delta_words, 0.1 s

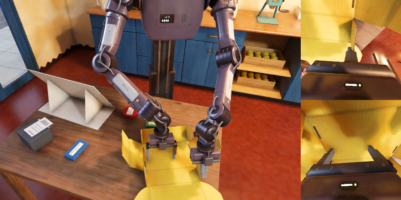R 57 827 586, 3 97 -24, 99 0 11, 110. L 225 783 470, 4 95 -31, 99 0 11, 0. Base. Camera 844, 0 63 77, 100 -1 0

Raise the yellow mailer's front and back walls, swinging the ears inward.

R left 2 down 10 away 1 tipaway 0 open 1 L left 3 up 19 away 25 tipaway 0 open 1 B500500500
